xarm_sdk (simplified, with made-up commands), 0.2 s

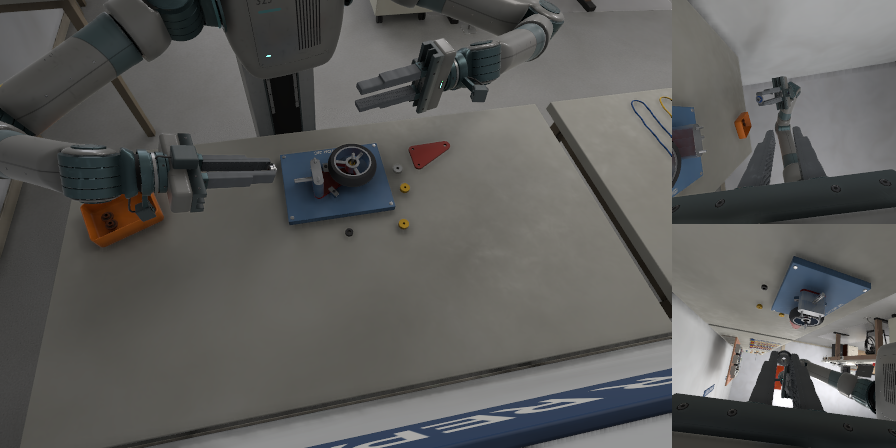R 502 -181 1000, 0 91 -41, -100 0 0, 20. L 453 34 1061, 0 -100 0, -1 0 100, 29. Base. Camera 896 -216 1508, -42 20 -88, 38 92 2
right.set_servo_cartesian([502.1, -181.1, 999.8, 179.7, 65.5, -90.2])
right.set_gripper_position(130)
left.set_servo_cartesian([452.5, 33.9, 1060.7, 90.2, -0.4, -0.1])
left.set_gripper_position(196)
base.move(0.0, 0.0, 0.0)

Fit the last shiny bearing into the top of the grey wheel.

right.set_servo_cartesian([480.9, -113.7, 1028.4, 180.3, 77.9, -89.7])
right.set_gripper_position(1)
left.set_servo_cartesian([451.8, 33.7, 1060.5, 90.2, -0.2, -0.2])
base.move(0.1, -0.2, 0.0)
